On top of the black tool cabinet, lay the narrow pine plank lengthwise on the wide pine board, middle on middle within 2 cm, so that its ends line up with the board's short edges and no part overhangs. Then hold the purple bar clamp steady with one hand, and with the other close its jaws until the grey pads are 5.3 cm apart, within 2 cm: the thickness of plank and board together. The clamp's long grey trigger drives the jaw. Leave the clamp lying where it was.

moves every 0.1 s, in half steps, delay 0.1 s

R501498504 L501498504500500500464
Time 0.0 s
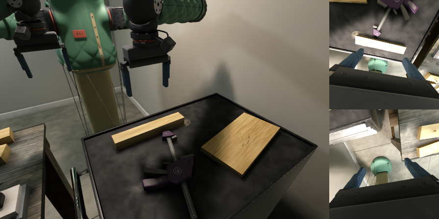C533 R401554387500600500415500448110e278515371 L490557360500600500415500448110e537506478

L499504506500490500500
R501496502 L501516506500474500500
L500524508500464500500
L500524508500462500500
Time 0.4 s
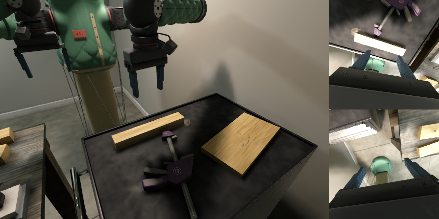C533 R402554387500600500415500448110e278515371 L490560360500600500422500438074e537506479

L500524510500462500500
L500526510498460500500
L500526508498460500500
L500526508500460500500
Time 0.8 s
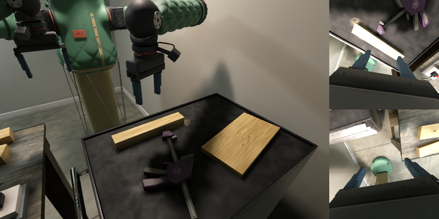C533 R402554387500600500415500448110e278515371 L490566361500600500442500419074e538509480

L500526508500462502500
L500524508500462502500
L502524509500462500500
L500524510500460500500
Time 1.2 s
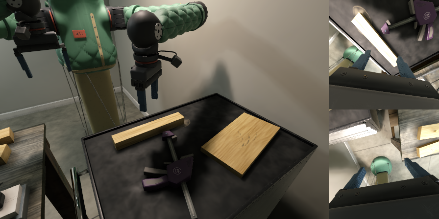C533 R402554387500600500415500448110e278515371 L490572362500600500467500405074e539512480

L500526510500460500500
L500526508500462500500e493514488
L500526508498462500500
L500524508498460500500
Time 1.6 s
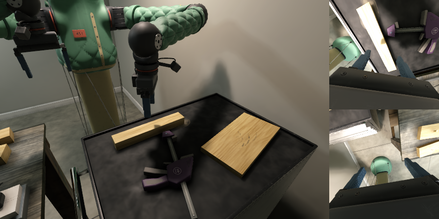C533 R402553387500600500415500448110e278515371 L490578364500600500496500400074e539514481

L500526510500462500500
R501496504 L500524508500462500500
L500526508500460500500
L500526508500462500500
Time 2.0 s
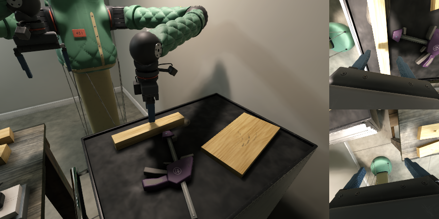C533 R402554387500600500415500448110e278514371 L490584365500600500524500403074e540516482

L500526510500462500500
L500522508498464500500
L501514506498474500500
L501506504500488502500
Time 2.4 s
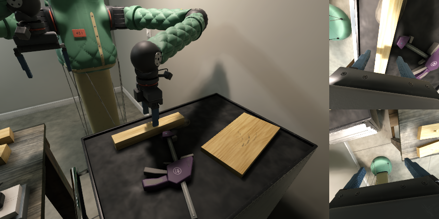C533 R402554387500600500415500448110e278514371 L490589366501600500549499413074e540519482

hold
L499496504500500500500
L499496504
hold
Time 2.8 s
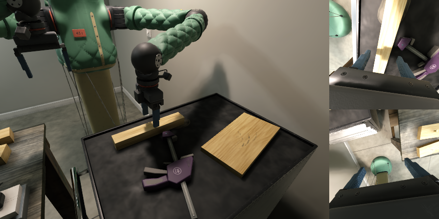C533 R402554387500600500415500448110e278514371 L490590366500600500552500415074e540520482

hold
hold
L503494507
hold
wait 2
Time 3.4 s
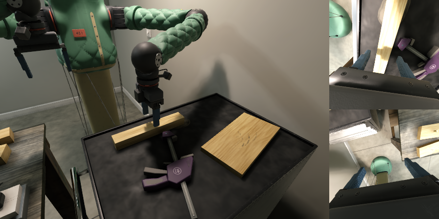C533 R402554387500600500415500448110e278514371 L490590367500600500552500414074e541520483

L500520502
L498544500
L498556500
L500550500
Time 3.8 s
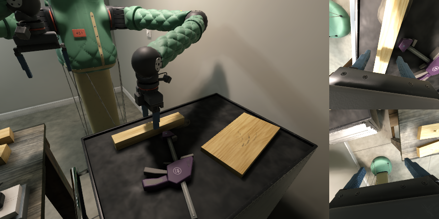C533 R401553387500600500415500448110e278514371 L489594366500600500552500414074e540522482

L500530502
hold
hold
L499496504500500500460
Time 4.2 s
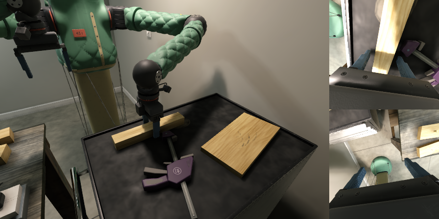C533 R402554387500600500415500448110e278514371 L489602366500600500552500414074e540526482

L501496504500500500460e492502490
L501498502500500500460
L501496502500500500460
L499498504500500500460
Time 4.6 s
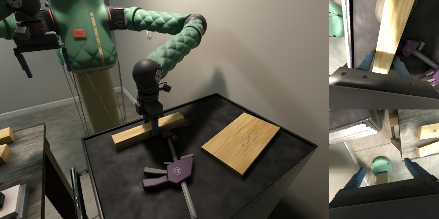C533 R401554387500600500415500448110e278515371 L490601366500600500552500414045e540525481

L499498504500500500490
L499498504500500500490
L499498504500500500490
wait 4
L503466503
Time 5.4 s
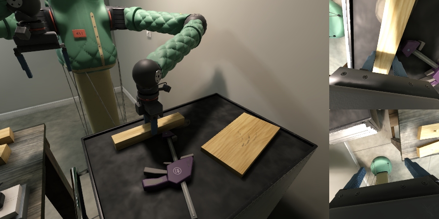C533 R402554387500600500415500448110e278515371 L489601366500600500552500414045e540525481

L510436500500498500500
L544432496498496500500
L579454494500494500500
L605476492500492502500
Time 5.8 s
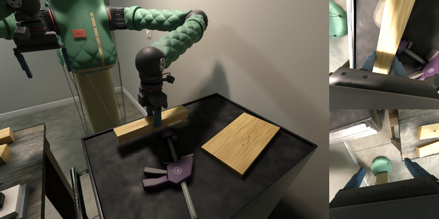C533 R401554387500600500415500448110e278515371 L495592365501600500553500415045e541521483

L610492487500492502500
L612500487498494500500
L610500487499494498500
L612498487500492498500
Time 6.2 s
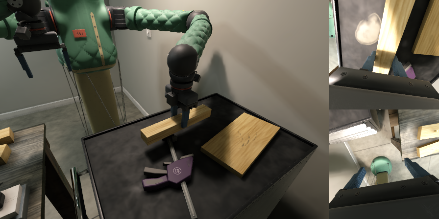C533 R402554387500600500415500448110e278515371 L518591362499600500557500418045e543521487

L609498489500492500500
L611496489498494500500
L609498489499494498500
L612498487500494498500
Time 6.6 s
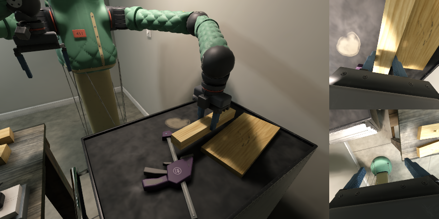C533 R402554387500600500415500448110e278515371 L541591359499600500562500421045e544522487

L612498487500492500500
L608498488498492500500
L597498490499494498500
L573496495499496498500
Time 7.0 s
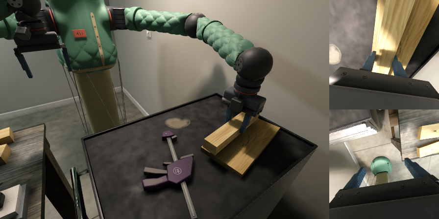C533 R402554387500600500415500448110e278515371 L565592356499600500566500425045e541524483

L546494498
L520496501500498500500
hold
L497496503
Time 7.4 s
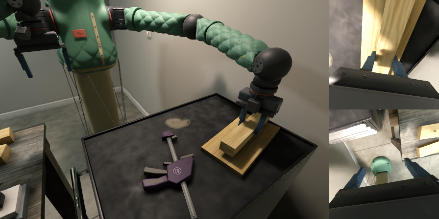C533 R402553387500600500415500448110e278515371 L573592355499600500567500426045e538524479

hold
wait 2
L498496501
hold
hold
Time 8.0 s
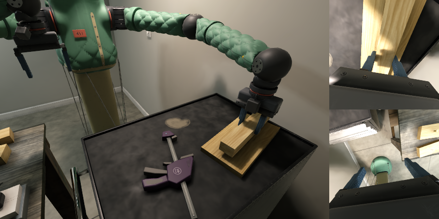C533 R402554387500600500415500448110e278515371 L573592355500600500567500426045e537525478

hold
L499506504
L499516506
L499520506
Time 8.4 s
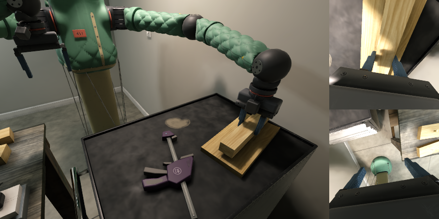C533 R402553387500600500415500448110e278515371 L573593355500600500567500426045e537525478

L499516504500502500531
L499508504
hold
hold
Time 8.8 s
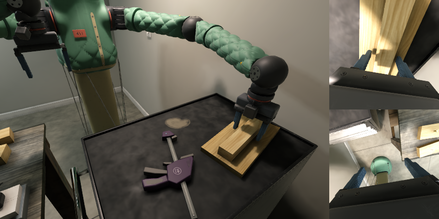C533 R402554387500600500415500448110e278515371 L573597355500600500566500425076e537527478

hold
hold
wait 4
R517504490499494498473 L501470504
R537512474497486495500 L499446504498502500500
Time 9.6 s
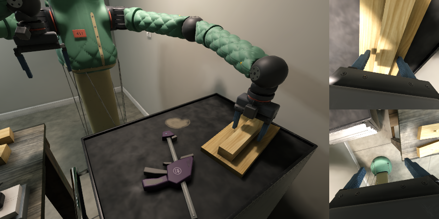C533 R402554387500600500415500448110e278515371 L573597355500600500566500425076e537527478

R557522458496480493500 L497442503499514498500
R573528445496474491500 L493456504499528498500
R581532437494470490500 L485464505499538498500
R583532435494470490500e567524479 L476472505499540498500
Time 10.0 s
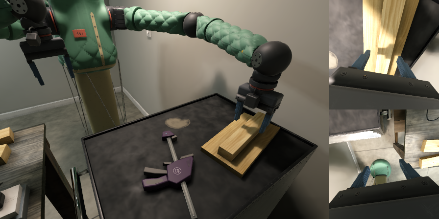C533 R412558378505600499423503437083e285518368 L572587355501600499559499419076e538522480

R583532437495470488500e568522481 L466484504499540498500e491496486
R580530439493472488500e565524485 L462494505499538498500
R580532439493470488500 L458496504499540498500
R580530439493470488500 L460502505499538498500
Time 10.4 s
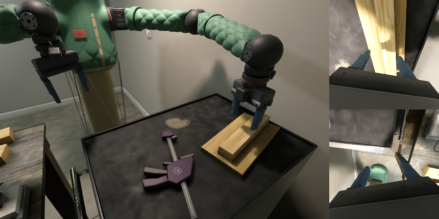C533 R430566364513599497438506422083e297522365 L566584355502600498533497406076e541519483

R583532437495470488500 L460502503499540498500
R583532435495470488500e578526490 L460504505499540498500
R581532437495472488500 L460504503499538498500
R580530439493472488500 L460504505499538498500
